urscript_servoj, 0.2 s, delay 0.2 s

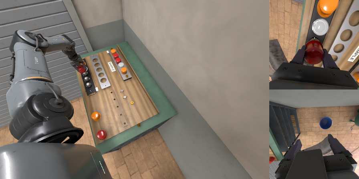R joints -36 132 16 130 -49 9 153, 363 -337 267, 0 0 -100, 0 -100 0, 94. L joints 30 94 -83 54 -45 31 -29, 148 828 121, 0 0 -100, 100 -5 0, 56. Torso joints 596. Base. Head 55 61. Camera 197 54 831, 27 40 -87, 82 -57 0
servoj([-0.6211, 2.2966, 0.2865, 2.2722, -0.8604, 0.1637, 2.6679]) # right
rq_move(0) # right
servoj([0.5183, 1.6379, -1.4471, 0.9385, -0.7778, 0.5480, -0.5111]) # left
rq_move(104) # left
set_torso([0.596])
set_base([0.000, 0.000, 0.0000])
set_head([0.9684, 1.0651])

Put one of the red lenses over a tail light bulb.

servoj([-0.6197, 2.2959, 0.2853, 2.2722, -0.8612, 0.1640, 2.6667]) # right
servoj([0.5092, 1.6441, -1.4936, 0.9952, -0.6718, 0.4961, -0.4299]) # left
rq_move(119) # left
set_base([0.000, 0.000, 0.0001])
